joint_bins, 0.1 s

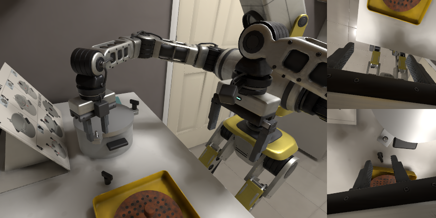R joints 100 23 -98 66 -80 90 -68, 553 -140 165, -1 0 -100, -94 -35 1, 40. L joints 105 42 -77 123 -68 103 -95, 320 130 254, 0 0 -100, 0 -100 0, 110. Torso joints 323. Base. Camera 638 317 501, -49 -72 -49, -85 52 7

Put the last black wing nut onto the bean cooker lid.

121 123 127 127 124 120 123 92 128 128 128 128 128 128 128 255 128 128 128 128
